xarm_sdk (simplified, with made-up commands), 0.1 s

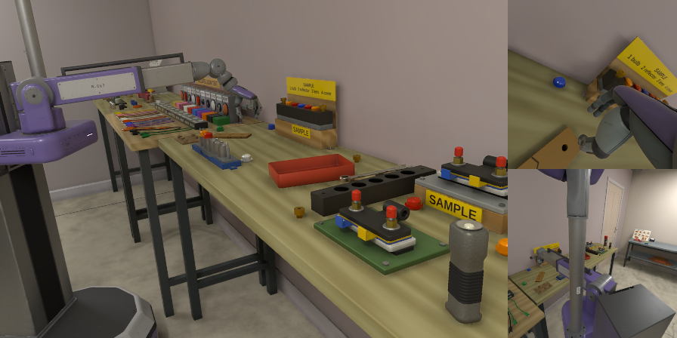R 723 355 86, 0 0 -100, 99 17 0, 43, tips 15 18 122, 24 76 123, 7 77 123, -9 31 78, -18 32 70. Base. Camera 1025 -1361 387, -17 94 -29, 99 15 -8
arm.set_servo_cartesian([723.1, 354.6, 85.9, 180.0, 0.1, 99.5])
arm.set_gripper_position(394)
arm.move_thumb(15.2, 18.3, 122.1)
arm.move_index(24.0, 76.4, 123.0)
arm.move_middle(6.6, 76.6, 122.6)
arm.move_ring(-9.1, 31.5, 78.4)
arm.move_little(-18.1, 32.2, 69.8)
base.move(0.0, 0.0, 0.0)

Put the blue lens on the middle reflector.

arm.set_servo_cartesian([743.6, 389.7, 80.6, 180.0, 0.2, 90.0])
arm.set_gripper_position(397)
arm.move_thumb(14.5, 18.4, 122.2)
arm.move_index(23.9, 77.1, 122.9)
arm.move_ring(-9.2, 31.3, 77.7)
arm.move_little(-17.9, 32.4, 70.6)
base.move(-0.1, 0.2, 0.0)
